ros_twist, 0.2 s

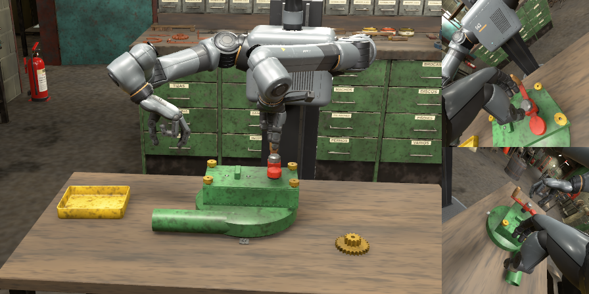R 590 -278 207, 1 0 -100, -12 99 0, 50, tips 17 13 123, 27 80 125, 6 80 124, -13 40 67. L 570 8 224, 0 0 -100, 99 15 0, 37, tips 16 -20 123, 26 -73 124, 6 -74 124, -13 -40 67. Base. Camera 1935 141 763, -91 -18 -38, -20 98 0

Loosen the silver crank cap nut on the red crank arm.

right_twist: {linear: {x: 0.000, y: 0.000, z: 0.000}, angular: {x: 0.00, y: 0.00, z: 0.00}}
right_gripper: {position: 0.050}
right_thumb: {thumb_x: 0.000, thumb_y: 0.000, thumb_z: 0.000}
right_index: {index_x: 0.000, index_y: 0.000, index_z: 0.000}
right_middle: {middle_x: 0.000, middle_y: 0.000, middle_z: 0.000}
right_ring: {ring_x: 0.000, ring_y: 0.000, ring_z: 0.000}
left_twist: {linear: {x: -0.005, y: 0.002, z: -0.081}, angular: {x: 0.00, y: 0.00, z: 0.00}}
left_gripper: {position: 0.038}
left_thumb: {thumb_x: 0.000, thumb_y: 0.000, thumb_z: 0.000}
left_index: {index_x: 0.000, index_y: 0.000, index_z: 0.000}
left_middle: {middle_x: 0.000, middle_y: 0.000, middle_z: 0.000}
left_ring: {ring_x: 0.000, ring_y: 0.000, ring_z: 0.000}
cmd_vel: {linear: {x: 0.000, y: 0.000}, angular: {z: 0.00}}
